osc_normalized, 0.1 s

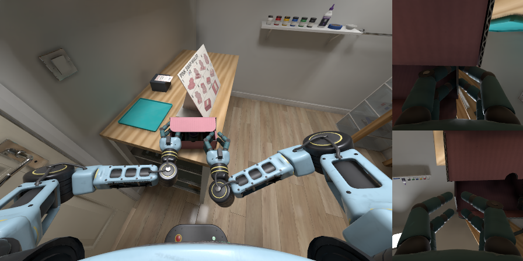R 458 -80 113, 100 -1 -5, 1 100 2, 13, tips 18 -16 129, 19 14 130, -19 14 129, -19 -15 129. L 519 107 112, 100 5 -2, -6 100 -4, 0, tips 18 6 130, 19 -6 130, -19 -5 130, -19 7 129. Base. Head 0 50. Camera 130 1 549, 64 0 -77, 0 -100 0

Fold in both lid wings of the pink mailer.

[-0.012, 0.001, 0.001, -0.004, 0.008, -0.002, 0.61, 0.000, -0.009, 0.005, 0.000, 0.000, 0.000, 0.000, 0.008, 0.002, 0.000, 0.000, 0.000, -0.002, -0.001, 0.001, 0.000, 0.000, 0.000, 1.00, 0.000, 0.000, 0.000, 0.000, 0.000, 0.000, 0.000, 0.000, 0.000, 0.000, 0.000, 0.000, 0.000, 0.000, 0.000, 0.000, 0.000]
